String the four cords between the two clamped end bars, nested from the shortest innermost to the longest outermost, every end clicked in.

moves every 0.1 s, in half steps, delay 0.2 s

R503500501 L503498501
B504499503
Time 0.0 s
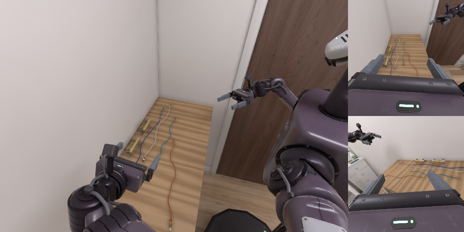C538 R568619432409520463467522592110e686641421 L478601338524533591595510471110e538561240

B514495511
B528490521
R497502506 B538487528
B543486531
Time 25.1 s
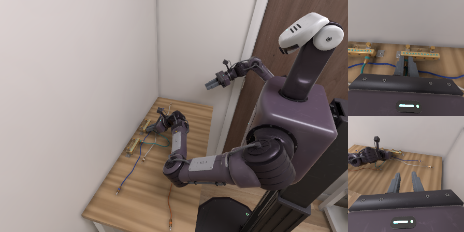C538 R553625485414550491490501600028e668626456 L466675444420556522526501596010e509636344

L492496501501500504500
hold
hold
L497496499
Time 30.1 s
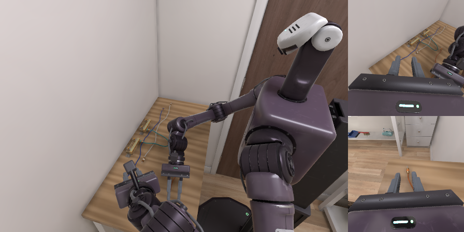C538 R504667328496556418400500504028e561636433 L469624335463550578590500543028e554625253

R501518497
hold
hold
hold
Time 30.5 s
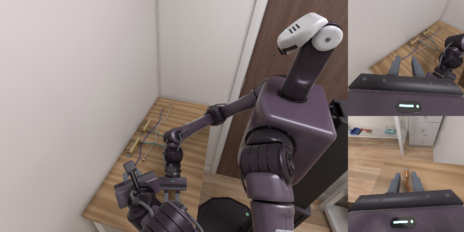C538 R503674324498556417400500503028e561636430 L469624335463550578590500543028e554625253

hold
hold
R503498503 L505498502
R504498505 L506498504
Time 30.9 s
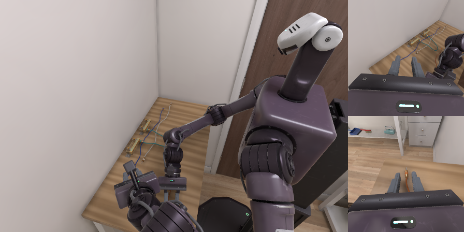C538 R503674324497556418400500503028e561636430 L469624335463550578590500543028e554625253

hold
hold
hold
R502516489498500501491
R501532476
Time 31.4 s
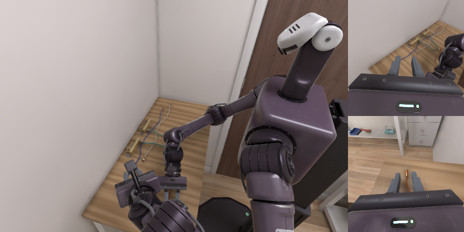C538 R503674325497556417400500503028e561637431 L469624335463550578590500543028e554626253

R503530469
R503520469
R502510482
hold
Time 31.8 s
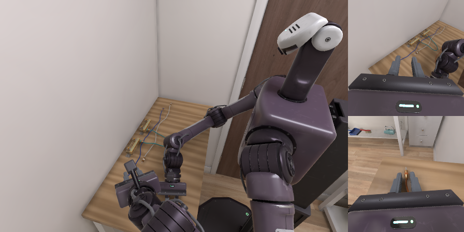C538 R503679319497556417400500503019e560637425 L469625335463550578590500543028e554626253

hold
R503498501500500500481
R503498501
hold
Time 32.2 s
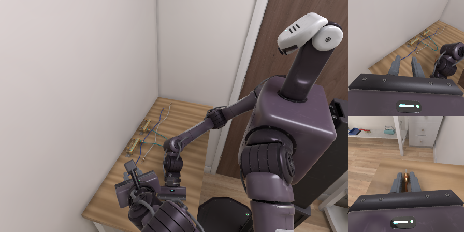C538 R503680318497556417400500503019e560637425 L469624335463550578590500543028e554626253

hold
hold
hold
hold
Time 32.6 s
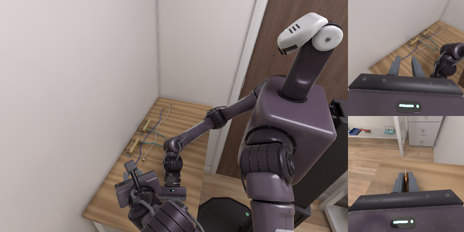C538 R503680318498556417400500503010e560637425 L469624335463550578590500543028e554626253

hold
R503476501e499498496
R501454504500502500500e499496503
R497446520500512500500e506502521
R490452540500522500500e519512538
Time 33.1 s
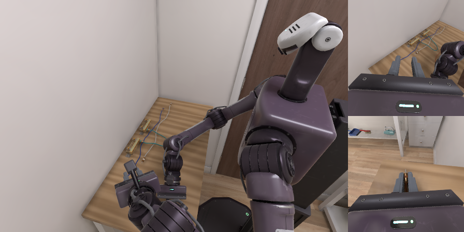C538 R502675318497556417400500504010e560637425 L469624335463550578590500543028e554625253

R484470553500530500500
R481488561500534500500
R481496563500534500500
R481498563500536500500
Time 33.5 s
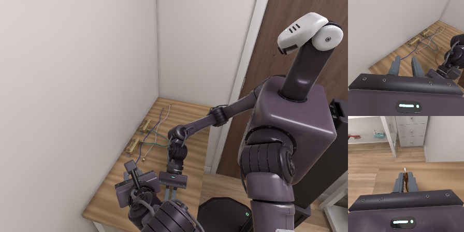C538 R499669329479556420403500525010e567641435 L469624335463550578590500543028e554625253

R480498564500536500500
R480498564500536500500
R480498564501536502500e545520521
R480498564501536502500
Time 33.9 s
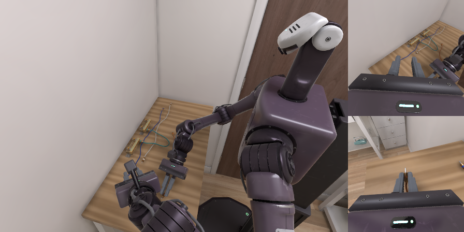C538 R494668343459556428413500550009e577645443 L469624335463550578590500543028e554625253

R481500563500536500500
R480498566500536500500
R480498566500536500500
R480498564500538500500
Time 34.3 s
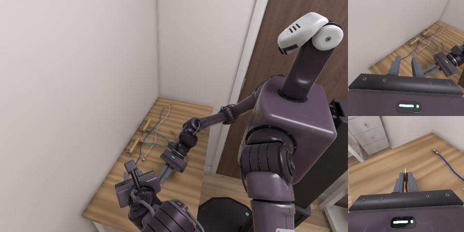C538 R489668357441556442430500572009e585649448 L469624335463550578590500543028e554625253

R481498563500538500500
R482496565501536502500
R480498566501536502500
R480498566500536500500e514504503
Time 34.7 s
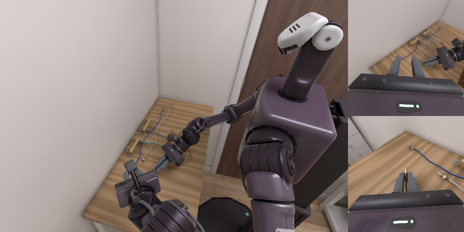C538 R484668371427556461453500588009e591649451 L469624335463550578590500543028e554625253

R482498565500536500500e507504502
R482498565501536502500e500498506
R480498566501536502500
R480496566500538500500
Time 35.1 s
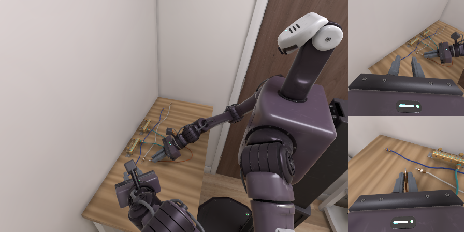C538 R480668385419556482479500598010e593650452 L469625335463550578590500543028e554626253

R482498565500538500500
R482498565500536500500
R480498566500536500500
R477502562500534500500
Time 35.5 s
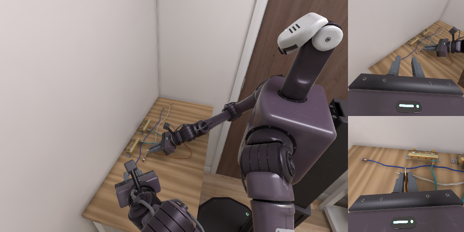C538 R475668400418556505507501600010e590647454 L469624335463550578590500543028e554626253

R466516550502524499500
R457530534502514499500
R461532521501506502500
R470526512
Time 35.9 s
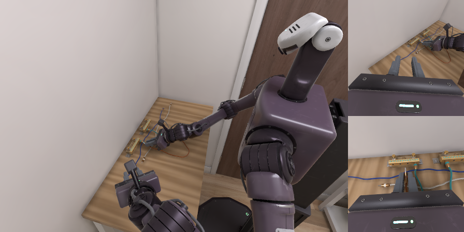C538 R467672411421557521526500597010e583644453 L469624335463550578590500543028e554626253

R485514506 L504498500
hold
hold
hold
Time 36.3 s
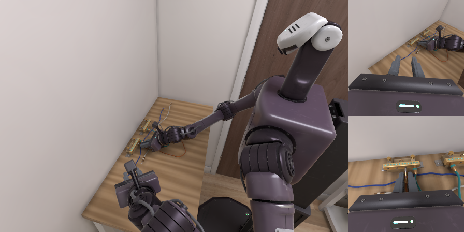C538 R462676412420556522526500597010e581644451 L469625335463550578590500543028e554626253

hold
hold
hold
R503500501498500494500
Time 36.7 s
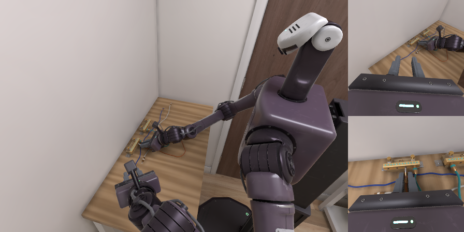C538 R462676412420556521526500597010e581644451 L469625335463550578590500543028e554626253

R501500502496500491500
R501500502498500488500
R503502501498502488500
R502502499496502489500
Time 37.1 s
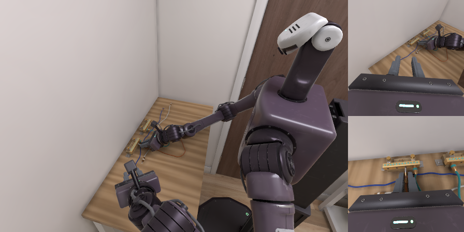C538 R462676413424561521526500597010e581646449 L469625335463550578590500543028e554626253

R501502502496500489500
R503500501498500488500
R503500501498500488500
R501500502496500489500
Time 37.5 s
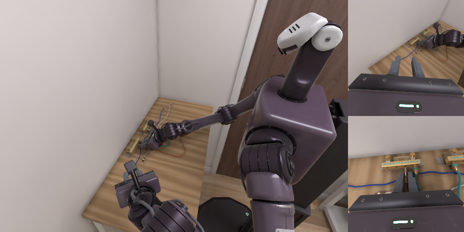C538 R462677413430568519527500596010e581648444 L469625335463550578590500543028e554626253

R501502502496500491500
R499500503
R495498504
R494496502
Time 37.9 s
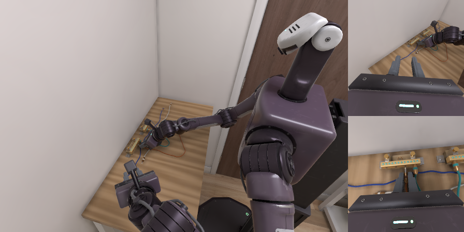C538 R462677413435574518527500596010e580649440 L469625335463550578590500543028e554626253

R494496502498500501500
R493496503489500504500e505510481
R491498504481500507500
R489496504495500504500
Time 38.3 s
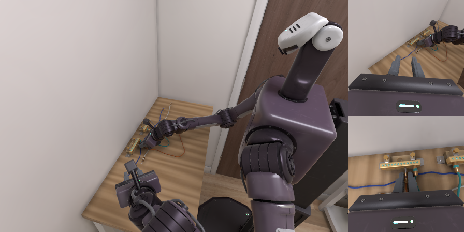C538 R461677413435574515527503596010e580650438 L470624335463550578590500543028e554626253

R490496506515502501500
R490494506515502501500
R491494505
hold
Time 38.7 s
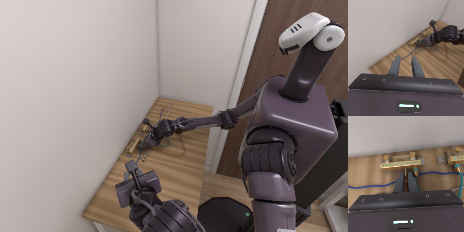C538 R461678413436575518527500596010e578649438 L470624335463550578590500543028e554625253

hold
R495492504
R497492503
hold
hold
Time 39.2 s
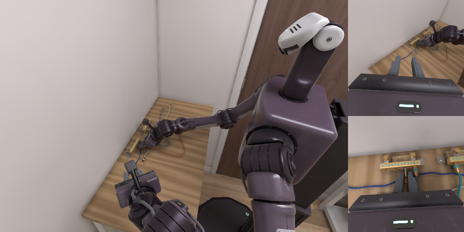C538 R460677413435574518527500596010e578649438 L469625335463550578590500543028e554625253

hold
R508500499500500500500
R512500498499500498500
R506500500
R499498503
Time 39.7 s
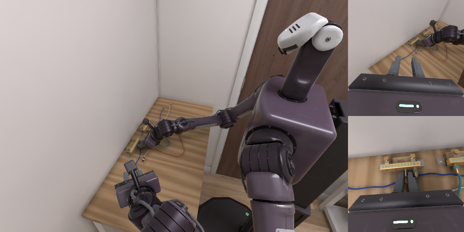C538 R461677413435574518527500596010e579649439 L469625335463550578590500543028e554626253

R495498504
R494498502498500501500
R494498502489500504500
R494500502481500507500
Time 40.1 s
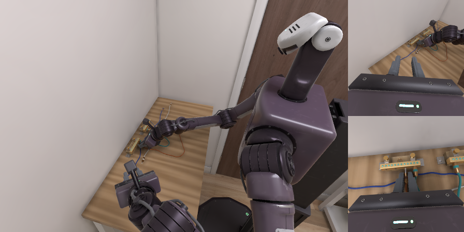C538 R460677413436574518527500596010e578649438 L469625335463550578590500543028e554626253

R494500502496500501500
R495498504514500497500
R495498504515500499500
hold
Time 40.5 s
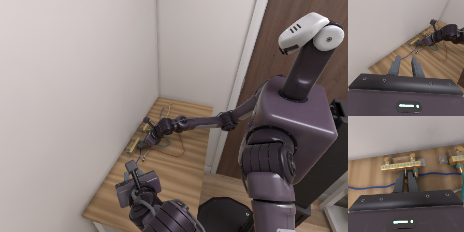C538 R460677413435575515527504596010e578649437 L470624335463550578590500543028e554625253

R495496504501500502500
hold
hold
R497498503
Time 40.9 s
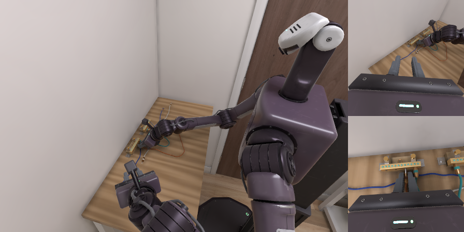C538 R460677413436575518527500596010e578649438 L470624335463550578590500543028e554625253

hold
hold
R506498500
R512500498500500500500
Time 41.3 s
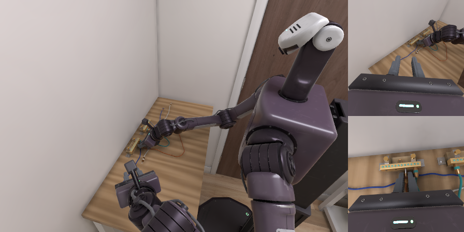C538 R460677413436575518527500596010e578649438 L469624335463550578590500543028e554625253

R508500499
R501498502
R497498503
R494498502498500501500
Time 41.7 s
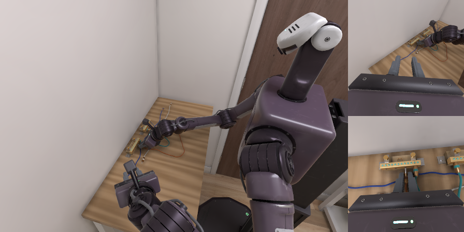C538 R460678413436575518527500596010e578649438 L469625335463550578590500543028e554626253

R493498503488500502500
R494500502481500505500e513516473
R494500502495500504500
R493498505515500499500
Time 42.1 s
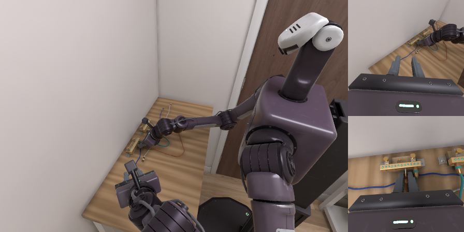C538 R460678413436576512526508596010e580651435 L470624335463550578590500543028e554625253

R493498505514500497500
hold
R495496504501500504500
hold
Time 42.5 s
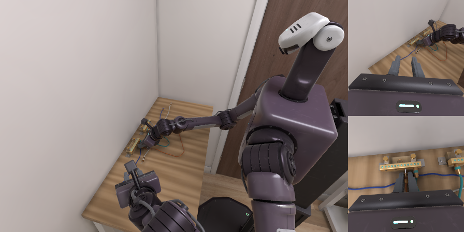C538 R460678413438576517527500596010e578649436 L470625335463550578590500543028e554625253

R495496504
hold
R496496501502500506500
R496494501502500510500
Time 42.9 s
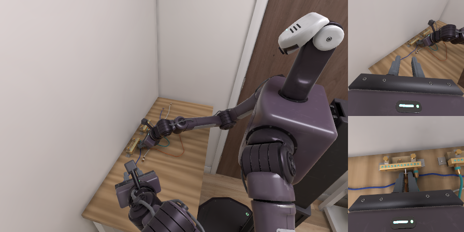C538 R460678413437576517526500596010e578649437 L470624335463550578590500543028e554625253

R498492501502500512500
R499490503503500514500
R498486501504500516500
R496486501502500516500
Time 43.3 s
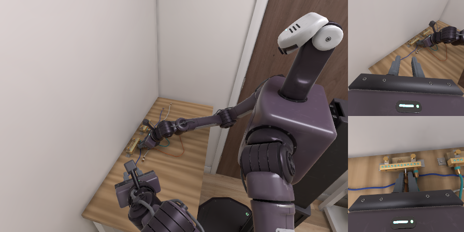C538 R460678413432571519527500596010e579648441 L469625335463550578590500543028e554625253

R496486501503500518500
R497486503505500518500
R497488503504500516500
R497488503502500512500
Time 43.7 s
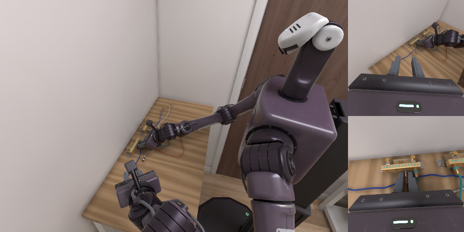C538 R460676413425563521527500596010e580646446 L469624335463550578590500543028e554625253

R495488504502500510500
R494490502501500508500
hold
hold
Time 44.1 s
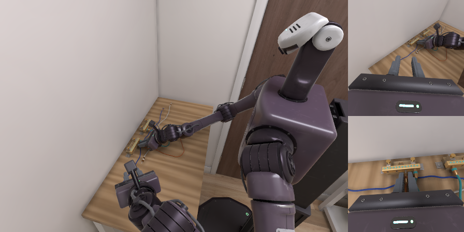C538 R460675413422559522527500596010e580645448 L469624335463550578590500543028e554625253

hold
R495490504
hold
R494490502
R496492501
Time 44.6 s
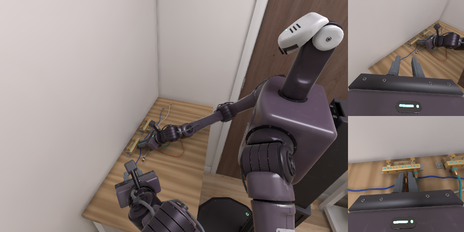C538 R460675413422559522526500596010e580645448 L469625335463550578590500543028e554625253

R498490501
R496492501
hold
hold
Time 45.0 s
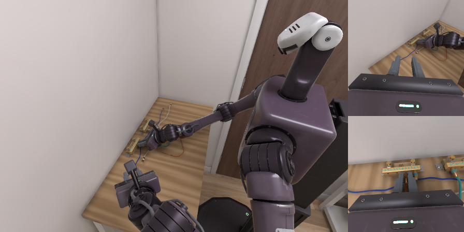C538 R459674414422559522527500596010e579645448 L469625335463550578590500543028e554625253

hold
R501496502499500503510
R501496502499500503507
R503496501
hold
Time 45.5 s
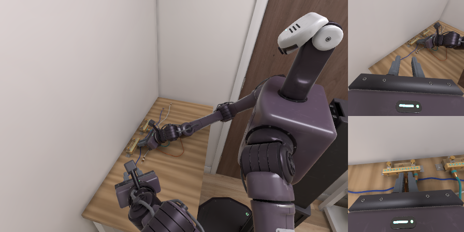C538 R459674414422558521527500596010e580645448 L469625335463550578590500543028e554625253

R503498501501500502500
hold
R503498501
hold
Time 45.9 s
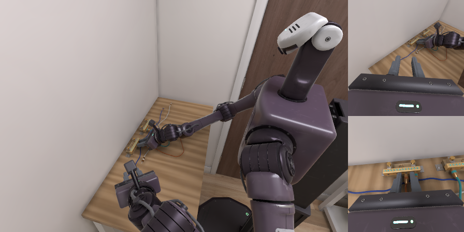C538 R459674414421557522527500596020e579645449 L469625335463550578590500543028e554625253

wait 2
R504502500
R504506500500498500483
R503506501
hold
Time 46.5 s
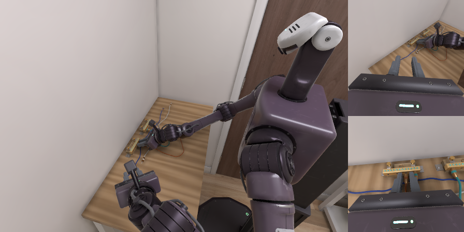C538 R459675414421557521526500596011e580645449 L469625335463550578590500543028e554625253

hold
hold
hold
R503502501509500495500
R503502501514500492500
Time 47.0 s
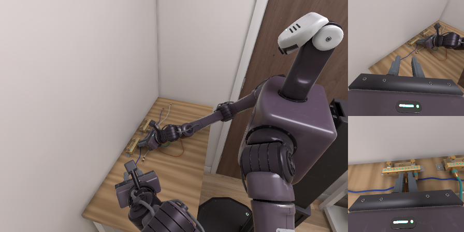C538 R459675414421557521526500597010e580645449 L469625335463550578590500543028e554625253

R501502502502500495500e496504489
R497502503485500501500e515520483
R493502503474500506500
R489500504469500510500
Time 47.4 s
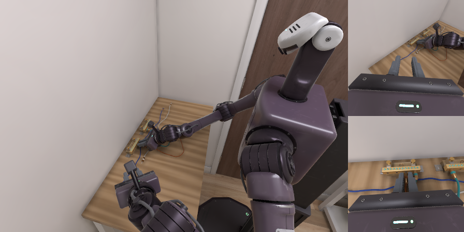C538 R459675414422559521526499597010e580645448 L470625335463550578590500543028e554626253

R487500505466500511500
R487500505469500510500
R487500505495502504500
R486500503521502498500
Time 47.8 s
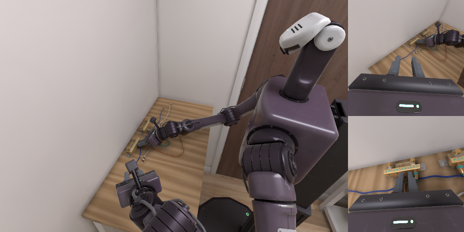C538 R459675414419558507524523594010e586651444 L470624335463550578590500543028e554625253

R486500503532500494500
R486498503534500493500
R488498502534500493500e459472505
R488498502535498495500e460470501
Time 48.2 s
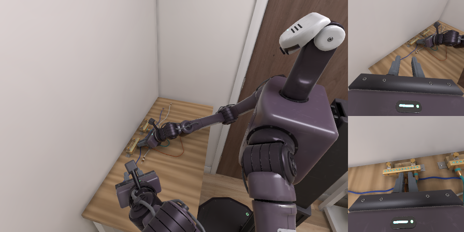C538 R458675414423560520526502597010e580646446 L470624335463550578590500543028e554625253

R488500502535498495500e458466501
R486500503528498496500
R487498505504498500500
R487498505479498508500
